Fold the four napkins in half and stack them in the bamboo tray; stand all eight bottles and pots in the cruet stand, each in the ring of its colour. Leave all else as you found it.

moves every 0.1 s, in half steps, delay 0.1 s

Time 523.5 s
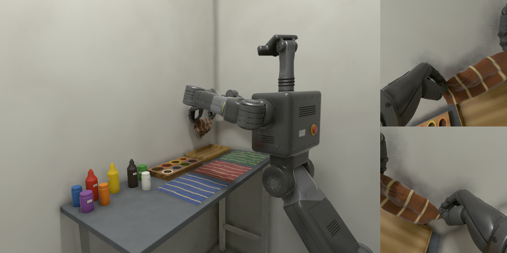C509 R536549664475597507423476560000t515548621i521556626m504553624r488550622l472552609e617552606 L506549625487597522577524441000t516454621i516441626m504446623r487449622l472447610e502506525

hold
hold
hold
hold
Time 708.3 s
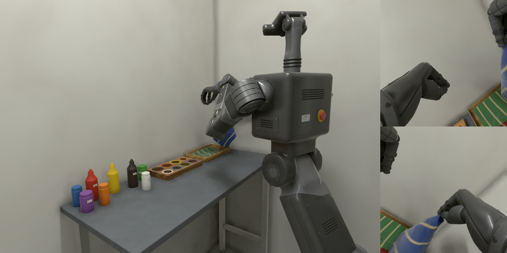C509 R557519643458587527428450549000t511547623i522547624m501551627r487547622l472549610e645540587 L524519606468587538556550434000t512457623i522452625m503449626r487449622l472447609e529546522

hold
hold
hold
hold
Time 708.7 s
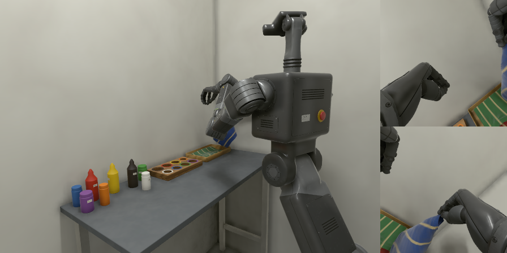C509 R557519643458587527428450549000t511547623i522547624m501551627r487547622l472549610e645540587 L524519606468587538556550434000t512458622i522452625m503449626r487449622l472447609e529546522

hold
R499496492502498500500 L499504486504500500500
R499494488504496500500 L498510472508500499500i501496501e481522482
R498492482508494501500 L498518456512498499500t500501500i501493502m500500499r500498500l500499500e467532469
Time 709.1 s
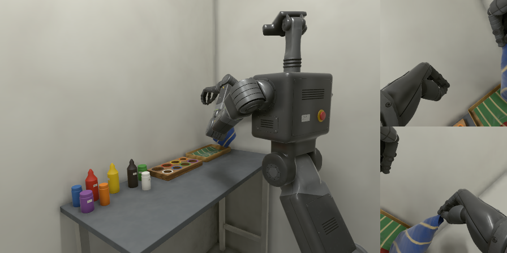C509 R557519642458586528428449547000t511547623i522547624m501551627r487547622l472549610e645540586 L524520604468585541556552435000t512458622i523452625m503449626r487449622l472447609e528548520

R496490476512494499500 L499522444516496499500t500504500m500498499r500497500l500497500e455536460
R496490474512494499500 L499528440518496500500t500510501i501488502m500492501r500493500l500494500e452538454
R496492474512494499500 L499530440518496500500t500507501i500493501m500496500r500496500l500496500e452536452
R496492476512492501500 L499528442516496499500t500508501i500492500m500493500r500493500l500493500e464536453
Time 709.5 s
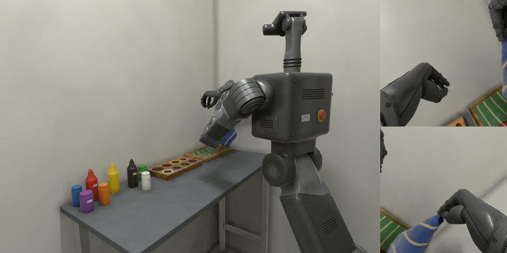C509 R557517638457584532426447541000t511547623i522547624m501551627r487547622l472549610e647541586 L524525594467581549557559443005t512465623i523446627m503444626r487444622l472442609e519555511

R496490476512492501500 L501528444516496497500t501502500m500498499r500497500l500497500
R496490474512492501500 L503526446518496498500t501504501i499493499m500494500r500494500l500494500
R496492474510492501500 L502526448518498500500t502501501i499496499m500497500r500498500l500498500
R496492474512492499500 L502526450518496500500t501504501i499495500m501495500r500495500l501495500
